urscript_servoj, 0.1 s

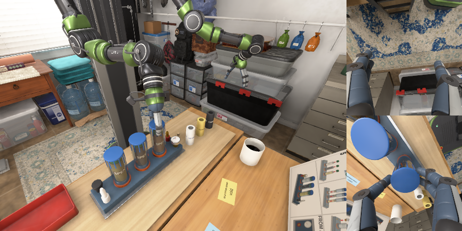R joints -21 20 77 -27 -67 -135, 621 -62 1023, -1 0 -100, -94 34 1, 47, tips 0 -32 144, 12 32 146, -12 33 147. L joints 41 33 46 -26 -110 -43, 442 593 970, 0 0 -100, -100 0 0, 126, tips 0 75 145, 12 -74 147, -12 -74 147. Torso joints 838. Base. Camera 1014 -248 1383, -68 44 -59, 55 84 -1
servoj([-0.3670, 0.3436, 1.3452, -0.4715, -1.1708, -2.3634]) # right
rq_move(160) # right
set_thumb([0.000, -0.032, 0.144]) # right
set_index([0.012, 0.032, 0.146]) # right
set_middle([-0.012, 0.033, 0.147]) # right
servoj([0.7129, 0.5832, 0.8076, -0.4624, -1.9192, -0.7538]) # left
rq_move(0) # left
set_thumb([0.000, 0.075, 0.145]) # left
set_index([0.012, -0.074, 0.147]) # left
set_middle([-0.012, -0.074, 0.147]) # left
set_torso([0.838])
set_base([0.000, 0.000, 0.0000])

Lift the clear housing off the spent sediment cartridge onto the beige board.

servoj([-0.3136, 0.3022, 1.4063, -0.1682, -1.0296, -2.8759]) # right
rq_move(190) # right
set_thumb([0.000, -0.010, 0.138]) # right
set_index([0.012, 0.014, 0.142]) # right
set_middle([-0.012, 0.013, 0.142]) # right
servoj([0.7125, 0.5845, 0.8047, -0.4623, -1.9180, -0.7527]) # left
set_base([0.000, 0.000, -0.0002])
